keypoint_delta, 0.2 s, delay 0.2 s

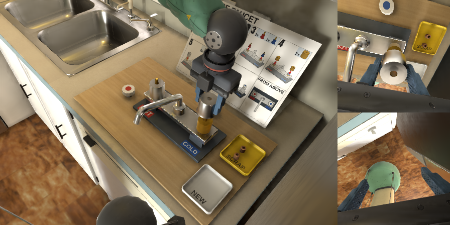R -50 595 112, 0 100 0, 53 0 -85, 110. L 119 475 448, -1 100 0, 70 1 -71, 51. Base. Camera 1575, 2 75 66, 100 -3 0

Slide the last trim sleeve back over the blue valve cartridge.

R500499500500500500500500500 L503540503495501508510501492 B500500500
